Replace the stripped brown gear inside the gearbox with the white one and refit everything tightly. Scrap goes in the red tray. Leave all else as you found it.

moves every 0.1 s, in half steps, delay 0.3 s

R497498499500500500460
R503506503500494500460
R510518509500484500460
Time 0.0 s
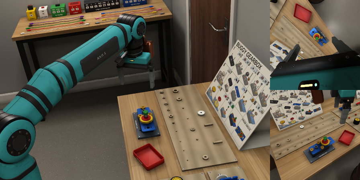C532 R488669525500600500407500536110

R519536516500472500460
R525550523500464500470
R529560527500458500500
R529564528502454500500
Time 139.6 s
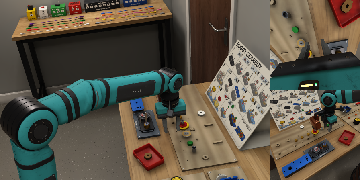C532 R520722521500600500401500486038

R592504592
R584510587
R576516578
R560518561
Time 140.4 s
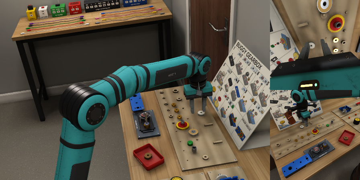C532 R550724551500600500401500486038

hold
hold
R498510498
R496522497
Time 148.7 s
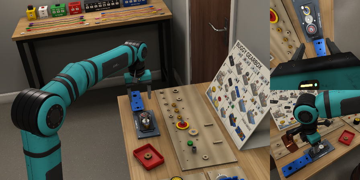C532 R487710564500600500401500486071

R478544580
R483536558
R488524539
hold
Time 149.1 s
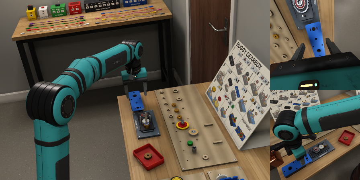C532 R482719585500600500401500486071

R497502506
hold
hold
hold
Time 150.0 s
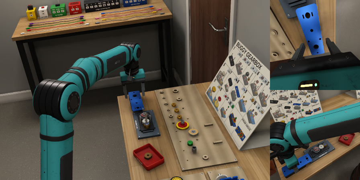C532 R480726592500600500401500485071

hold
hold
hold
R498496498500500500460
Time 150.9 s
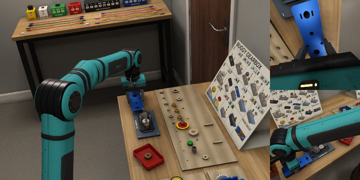C532 R480732592500600500401500485055

R502406484
R507414467
R516430438
R522444412
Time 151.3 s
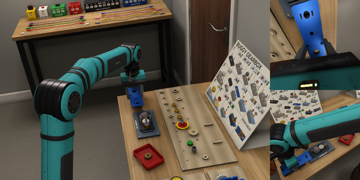C532 R480724592500600500401500485056

R526452393
R528458385
R528468381
R528476381
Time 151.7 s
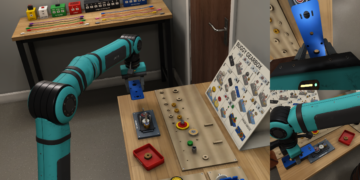C532 R483710581500600500401500485056

R527484391
R523490404
R517494426
R512496445
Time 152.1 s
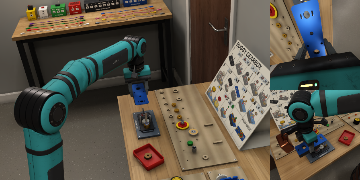C532 R488706561500600500401500485056

R507496469
hold
hold
hold
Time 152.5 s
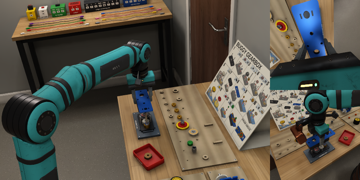C532 R491705549500600500401500485056

hold
R496498497
R496502497
R496506497
R498508498
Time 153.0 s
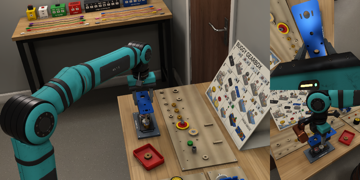C532 R492705548500600500401500485056

R498508498
R498510498
R498510498
R498510500
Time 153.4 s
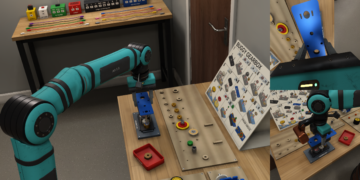C532 R491707547500600500401500485056

R500510500
R500510500
R498510498
R498508498
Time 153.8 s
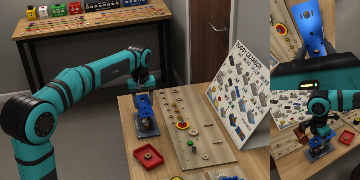C532 R491710548500600500401500485056

R498508498
R498510498
R498510498
R498510500
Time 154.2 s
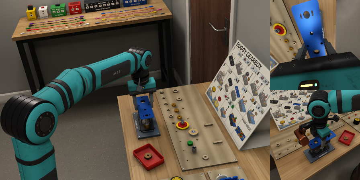C532 R491712547500600500401500485056

R500510500
R500510500
R498510498
R498508498
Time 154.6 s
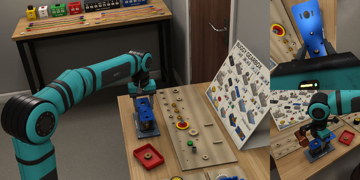C532 R491714547500600500401500485056

R498510498
R498510498
R498510500
R498510500
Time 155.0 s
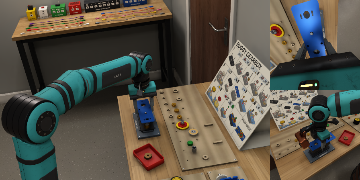C532 R491717547500600500401500485056

R498510500
R498510498
R498508498
R498508498
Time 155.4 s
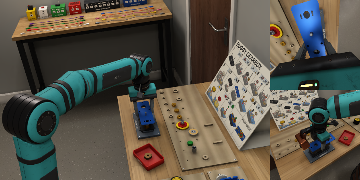C532 R491719548500600500401500485056

R500510498
R500510498
R498510500
R498508500
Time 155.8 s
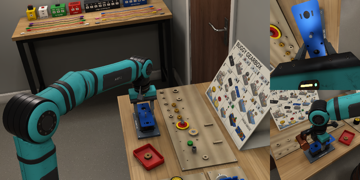C532 R491721547500600500401500485056

R498510500
R498510498
R498510498
R498508498
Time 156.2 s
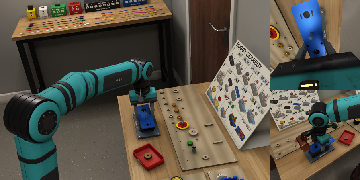C532 R491724548500600500401500485056

R498508500
R498510500
R498510500
R498510498
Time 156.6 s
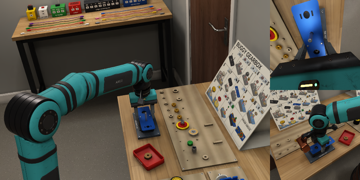C532 R491726547500600500401500485056

R498496500
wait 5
R498496498500500500514
R498498498
hold
hold
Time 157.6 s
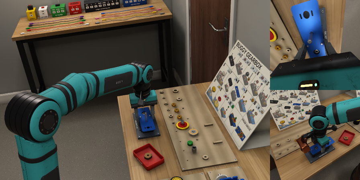C532 R491727548500600500401500485056

hold
R498488500
R498474500
R498448500
R500418498
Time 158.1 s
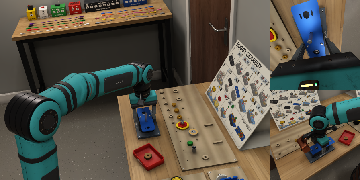C532 R491727547500600500401500485070

R504406499
R514412500
R536438503500502500500
R564466508500502500460
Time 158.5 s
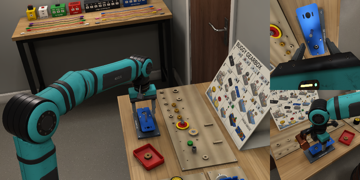C532 R491718548500600500401500485070

R590498509500502500460
R605524511500500500462
R609542511
R609552511
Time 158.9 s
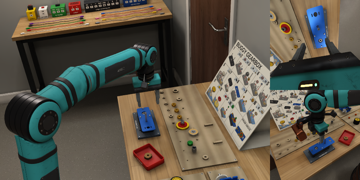C532 R499708549500600500401500486056

R602556511
R588558509
R564552507
R538544503
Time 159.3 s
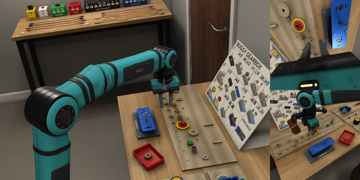C532 R518715551499600500401499486029

R518530503
hold
hold
hold
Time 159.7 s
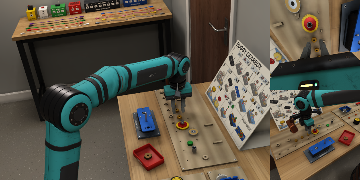C532 R528724552499600500401499486029

R496500497
R496510497
R496522499500502498500
R498532500
R498532500
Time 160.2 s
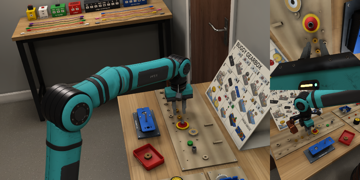C532 R529726552500600500401500486029

R498522498500500500500
hold
hold
hold
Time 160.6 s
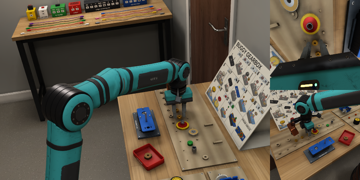C532 R529731552500600500401500487029

R498498500500500500471
R498494500
R498482500
R494466499500496500500
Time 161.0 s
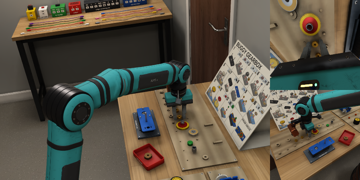C532 R529732552500600500401500486021

R486446498500480500500
R472432496500456500500
R453432492500422500500
R435440488500394500500
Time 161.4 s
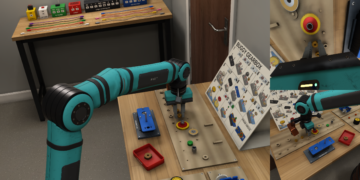C532 R528728552500600500401500483019

R424450486500376500500
R419456487500370500500
R417460488500368500500
R416462485498370501500
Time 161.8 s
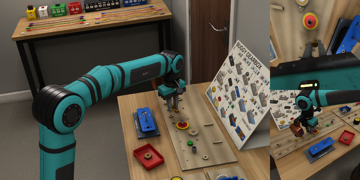C532 R521719551500600500419500441019

R418468486498374501500
R422478487498378501500
R439502490500390500500
R461526493500402500500
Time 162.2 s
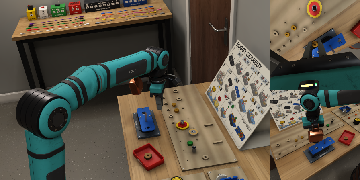C532 R507712549501600500484500401019

R480540496499418502500
R492540499499432502500
R497526498500456500500
hold
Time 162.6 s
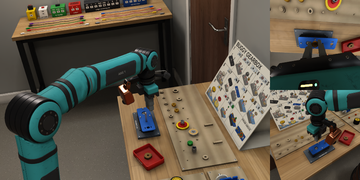C532 R497714547501600500547500412019

hold
hold
hold
R499498499
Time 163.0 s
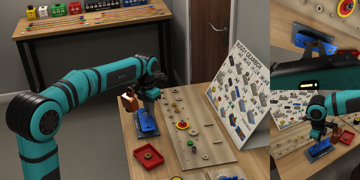C532 R497718547500600500567500426019

R499502499
R499504499
R499508499
R499508499
R499510499
R499508499
R499510499
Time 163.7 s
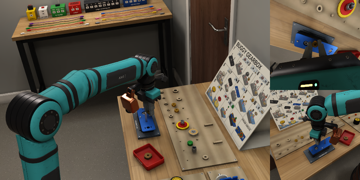C532 R497719547500600500567500426019

R499508499
R499498499
R497496500
hold
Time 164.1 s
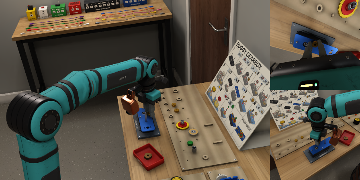C532 R497721547500600500567500426019

hold
hold
hold
R497498500500544500500
R497498500500590500500
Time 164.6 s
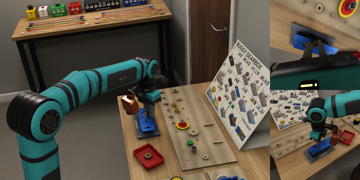C532 R497721547500600500567500426019

R497498500500624500500
R498498499500634500500
R496498499502636501500
R496498499502636500500
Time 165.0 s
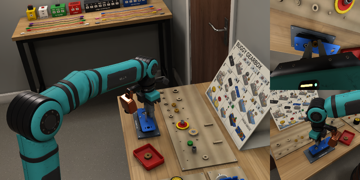C532 R497721547501600500542500409019

R496498500502636500500
R496498501502636499500
R496498500502638499500
R497498500502638499500
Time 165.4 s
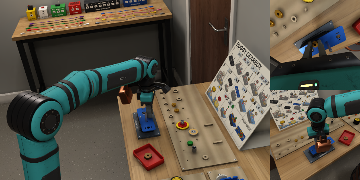C532 R497721547500600499464500407019

R497498500501638498500
R497498501501636498500
R496498501502636499500
R496498502502636498500
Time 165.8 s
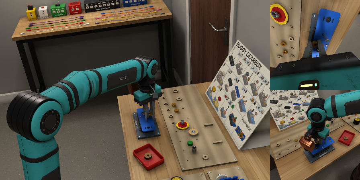C532 R497721547500600499407500462019

R496498500502638500500
R496498501500638500500
R497498502500638500500
R499498501500636500500
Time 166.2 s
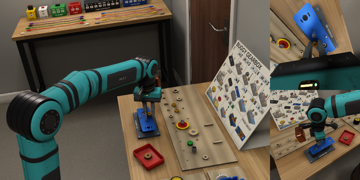C532 R497721547500600500405500531019

R497498500501636498500
R497498501501636498500
R498498501500636498500
R498498502500638500500
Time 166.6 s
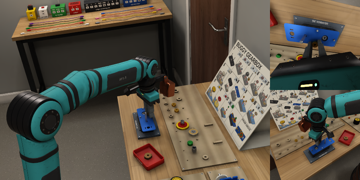C532 R497721547500600500467500594019

R498498500500638500500
R498498501500638500500
R498498501500636500500
R499498501500636500500
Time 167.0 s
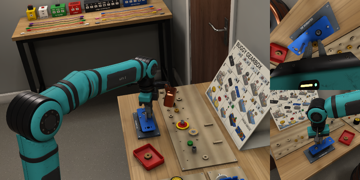C532 R497721547500600500546500589019

R497498501500636500500
R497498501500638500500
R498498500502618500500
R498498500502574500500
